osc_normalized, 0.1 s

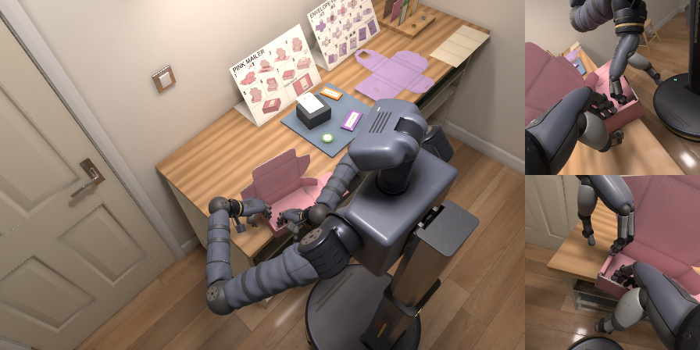R 331 119 856, -1 33 -94, 98 -16 -7, 82, tips 16 -2 124, 21 93 126, 4 96 125, -14 95 122, -28 95 107. L 418 166 900, -11 -8 -99, 18 98 -10, 33, tips 15 -23 124, 21 -73 126, 4 -70 125, -12 -71 121, -27 -73 109. Base. Camera -182 535 2184, 48 -33 -82, -68 -73 -11

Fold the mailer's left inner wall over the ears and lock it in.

[0.008, -0.022, 0.028, -0.026, 0.005, -0.028, -0.30, -0.006, 0.036, 0.002, 0.000, -0.048, 0.003, 0.000, -0.027, 0.000, -0.005, -0.027, 0.003, -0.005, -0.026, -0.001, 0.000, 0.000, 0.000, 0.000, 0.000, 0.000, 0.20, 0.000, 0.000, 0.000, 0.000, 0.000, 0.000, 0.000, 0.000, 0.000, 0.000, 0.000, 0.000, 0.000, 0.000, 0.000, 0.000, 0.000, 0.000]
